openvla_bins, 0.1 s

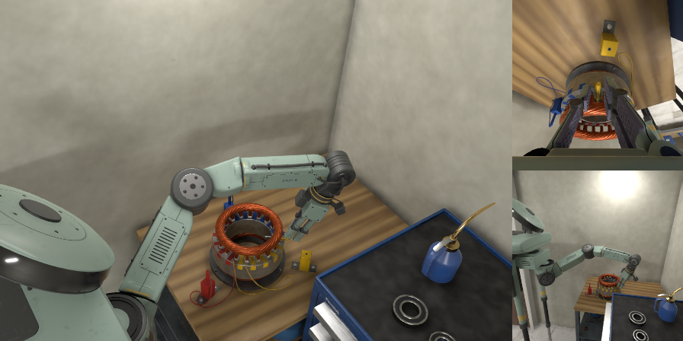R 104 162 1401, -39 68 62, -4 67 -74, 22. Base. Camera 1989, 5 -74 -67

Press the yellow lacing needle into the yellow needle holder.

128 129 129 128 128 128 47 128 128 128
